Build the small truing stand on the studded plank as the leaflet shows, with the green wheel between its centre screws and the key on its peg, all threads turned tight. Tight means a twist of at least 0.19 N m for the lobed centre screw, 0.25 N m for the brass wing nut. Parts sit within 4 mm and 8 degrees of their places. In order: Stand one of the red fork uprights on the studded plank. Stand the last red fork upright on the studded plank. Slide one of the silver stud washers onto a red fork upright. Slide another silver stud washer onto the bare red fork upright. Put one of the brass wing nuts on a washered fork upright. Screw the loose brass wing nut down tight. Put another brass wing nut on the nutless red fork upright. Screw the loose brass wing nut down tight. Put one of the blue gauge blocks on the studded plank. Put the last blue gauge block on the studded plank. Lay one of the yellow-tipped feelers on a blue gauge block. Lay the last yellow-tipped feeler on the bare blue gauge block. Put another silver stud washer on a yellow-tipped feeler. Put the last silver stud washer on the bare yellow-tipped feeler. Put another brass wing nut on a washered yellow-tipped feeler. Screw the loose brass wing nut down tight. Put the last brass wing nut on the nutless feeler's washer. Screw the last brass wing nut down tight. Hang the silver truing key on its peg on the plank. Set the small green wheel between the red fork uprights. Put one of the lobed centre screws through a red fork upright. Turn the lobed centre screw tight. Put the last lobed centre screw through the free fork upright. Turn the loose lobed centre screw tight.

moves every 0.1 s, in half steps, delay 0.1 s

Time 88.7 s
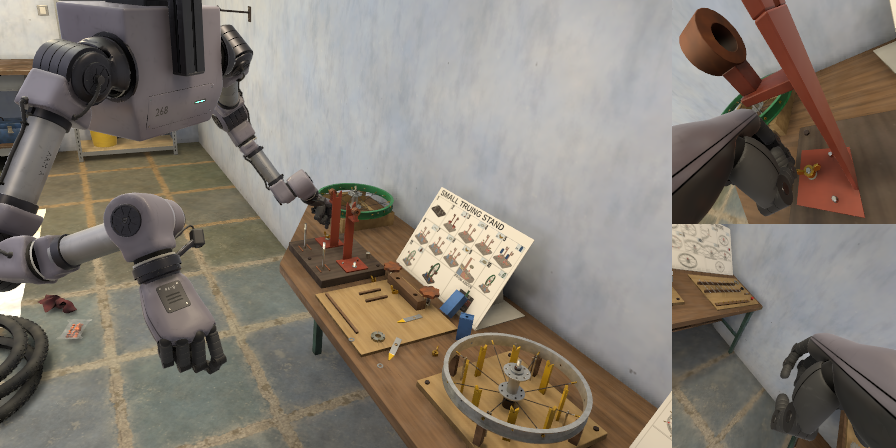C525 R458622393500600500569500427011t515528608i522564610m505543574r489540566l473538560e367605430 L501692665508600501445506417000t525458581i521449626m505457575r489460566l473462560e422592647

L523506492515524495500t498499499
L529508487521532493500t498499499i500503499
L529508487521532493500i500503499
L518516492515524493500t499499499i500503499
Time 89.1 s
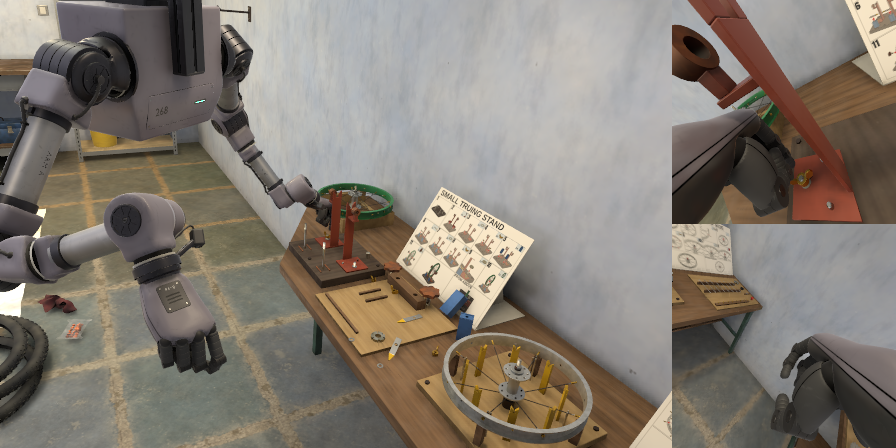C525 R458622393500600500569500427011t515528608i522564610m505543574r489540566l473538560e367605430 L506693663513598512431518430000t522458581i520452624m505457575r489460566l473462560e422596643

L509526496
L502522490
L502512479
L494504472t499499500i500501500
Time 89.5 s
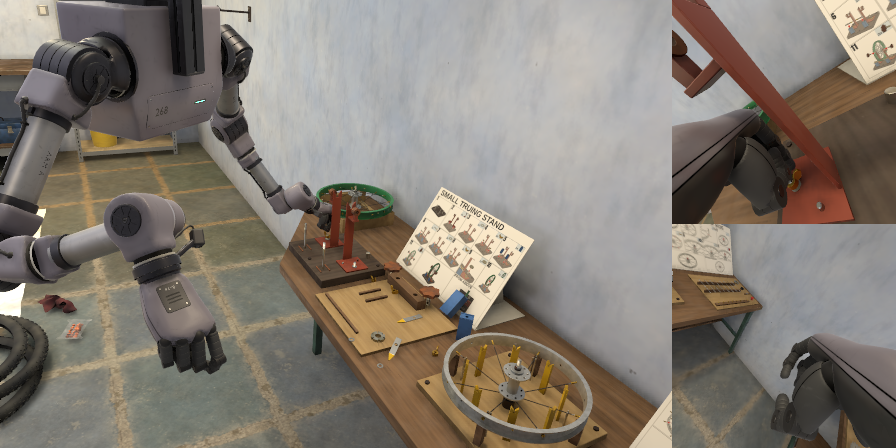C525 R458622393500600500569500427011t515528608i522564610m505543574r489540566l473538560e367605430 L507697662516598514427521434000t522457581i520454624m505457575r489460566l473462560e423600640

L482502471
L470502478i500501500
L461502487i500503499
L462502504
